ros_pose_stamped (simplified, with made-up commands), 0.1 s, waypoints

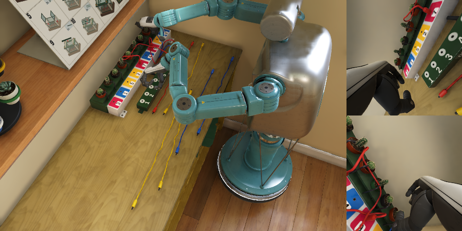R 750 -79 975, 23 -39 -89, 97 9 21, 27, tips 16 18 106, 16 76 107, 6 44 74. L 578 242 939, -7 54 -84, -99 -13 0, 11, tips 18 -28 106, 17 -66 107, 6 -43 74. Base. Camera 114 1057 2035, 23 -53 -81, -92 -40 0
right_pose: {position: {x: 0.7505, y: -0.0786, z: 0.9745}, orientation: {x: 0.671, y: 0.705, z: -0.065, w: 0.222}}
right_gripper: {position: 0.0270}
right_thumb: {thumb_x: 0.0161, thumb_y: 0.0179, thumb_z: 0.1062}
right_index: {index_x: 0.0162, index_y: 0.0761, index_z: 0.1073}
right_middle: {middle_x: 0.0062, middle_y: 0.0438, middle_z: 0.0741}
left_pose: {position: {x: 0.5781, y: 0.2424, z: 0.9386}, orientation: {x: -0.722, y: 0.632, z: 0.212, w: 0.188}}
left_gripper: {position: 0.0111}
left_thumb: {thumb_x: 0.0176, thumb_y: -0.0284, thumb_z: 0.1061}
left_index: {index_x: 0.0174, index_y: -0.0657, index_z: 0.1074}
left_middle: {middle_x: 0.0062, middle_y: -0.0434, middle_z: 0.0740}
base: {forward: 0.0000, left: 0.0000, turn_left: 0.000}

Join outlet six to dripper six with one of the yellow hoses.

right_pose: {position: {x: 0.7505, y: -0.0786, z: 0.9745}, orientation: {x: 0.671, y: 0.704, z: -0.064, w: 0.222}}
right_gripper: {position: 0.0273}
right_thumb: {thumb_x: 0.0155, thumb_y: 0.0171, thumb_z: 0.1064}
right_index: {index_x: 0.0161, index_y: 0.0761, index_z: 0.1072}
right_middle: {middle_x: 0.0063, middle_y: 0.0438, middle_z: 0.0742}
left_pose: {position: {x: 0.5785, y: 0.2427, z: 0.9388}, orientation: {x: -0.724, y: 0.631, z: 0.206, w: 0.186}}
left_gripper: {position: 0.0114}
left_thumb: {thumb_x: 0.0176, thumb_y: -0.0281, thumb_z: 0.1062}
left_index: {index_x: 0.0174, index_y: -0.0658, index_z: 0.1075}
left_middle: {middle_x: 0.0061, middle_y: -0.0434, middle_z: 0.0741}
base: {forward: -0.0199, left: 0.0249, turn_left: -0.045}
